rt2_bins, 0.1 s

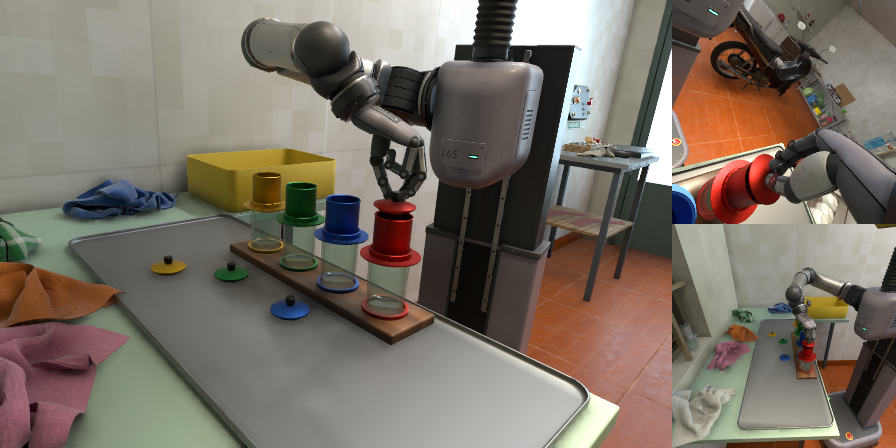R 387 16 193, -2 7 -100, -32 94 7, 5, tips 13 28 104, 20 45 105, 6 47 106, -8 35 47. Base. Camera 910 288 327, -78 -55 -30, -59 81 6

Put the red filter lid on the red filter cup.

0 128 128 125 128 128 128 255 128 128 128 128 128 128 128 128 128 128 128 128 128 128 128
